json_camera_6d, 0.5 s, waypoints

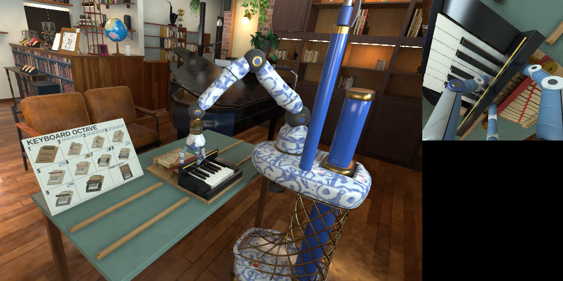R -77 101 1154, -5 92 39, -81 -27 52, 75, tips 0 -16 146, 52 31 146, -52 30 146. Base. Camera 650, 8 -92 -38
{"arm": {"position": [-0.077, 0.101, 1.154], "rotation": [-0.581, 0.290, -0.761, -0.812, -0.267, 0.519], "gripper": 0.075, "thumb": [0.000, -0.016, 0.146], "index": [0.052, 0.031, 0.146], "middle": [-0.052, 0.030, 0.146]}, "base": [0.000, 0.000, 0.000]}

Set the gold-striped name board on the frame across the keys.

{"arm": {"position": [-0.076, 0.091, 1.150], "rotation": [-0.581, 0.290, -0.761, -0.812, -0.267, 0.519], "gripper": 0.068, "thumb": [0.000, -0.014, 0.146], "index": [0.049, 0.028, 0.147], "middle": [-0.049, 0.028, 0.146]}, "base": [0.000, 0.000, 0.000]}
